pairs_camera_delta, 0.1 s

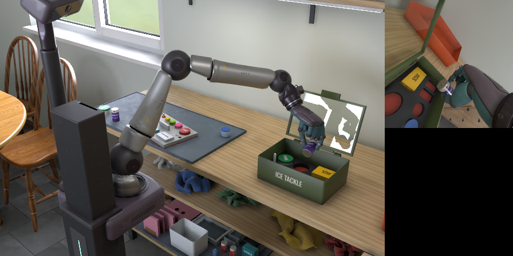R 392 57 1468, 0 98 20, 79 12 -60, 15, tips 17 27 124, 16 69 125, 6 45 63, -10 42 56, -22 42 51. Base. Camera 879, -2 -90 -44

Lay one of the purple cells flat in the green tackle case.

position x=+31 y=+33 z=-27 rotation rx=-4.9 ry=+5.7 rz=+0.1 grip=-15 thumb thumb_x=+1 thumb_y=+19 thumb_z=-5 index index_x=+2 index_y=-19 index_z=-6 middle middle_x=+0 middle_y=-1 middle_z=+1 ring ring_x=+0 ring_y=+0 ring_z=+0 little little_x=+1 little_y=-1 little_z=+1 | base forward=+0 left=+0 turn_left=+0.0
